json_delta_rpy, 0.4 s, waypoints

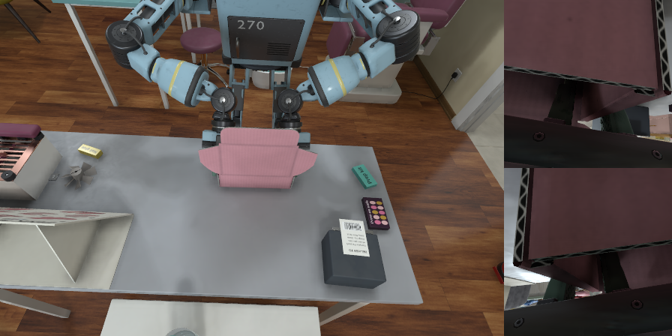R 602 -122 53, 66 -4 -75, -2 100 -7, 24. L 596 85 56, 66 6 -75, -2 100 6, 24. Base. Camera 1061 -42 693, -60 2 -80, -2 100 4

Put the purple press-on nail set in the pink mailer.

{"right": {"position": {"x": 0.8, "y": 0.9, "z": 0.7}, "rotation": {"roll": -0.2, "pitch": -0.6, "yaw": 0.1}}, "left": {"position": {"x": -0.5, "y": 0.9, "z": 0.1}, "rotation": {"roll": -0.1, "pitch": 0.0, "yaw": 0.6}}, "base": {"forward": -0.5, "left": -0.1, "turn_left": 0.0}}
